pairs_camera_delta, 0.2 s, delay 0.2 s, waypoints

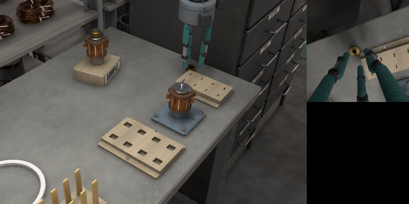R 116 -130 1197, -3 79 62, 97 16 -16, 44. Camera 689, 4 -78 -62

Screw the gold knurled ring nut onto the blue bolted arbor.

position x=+1 y=-2 z=+14 rotation rx=+0.7 ry=+1.5 rz=+2.2
